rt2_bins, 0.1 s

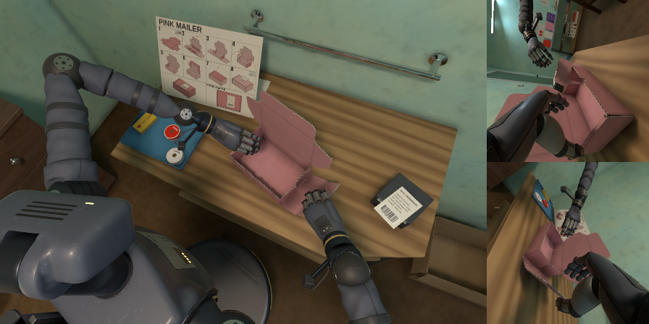R 439 -206 154, 54 12 -83, 22 93 28, 47, tips 15 16 124, 21 78 125, 4 78 125, -13 78 122, -28 80 109. L 502 111 120, 57 -18 -80, 17 98 -10, 80, tips 15 1 125, 21 -94 125, 4 -95 126, -13 -95 122, -28 -95 107. Base. Camera 202 -248 945, 26 35 -90, 62 -78 -12

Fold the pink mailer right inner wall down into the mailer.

0 128 118 125 133 131 127 130 128 128 128 128 128 128 128 128 128 128 128 128 128 128 128 127 121 128 131 137 130 42 128 128 128 128 128 128 128 128 128 128 128 128 128 128 128 128 128 128
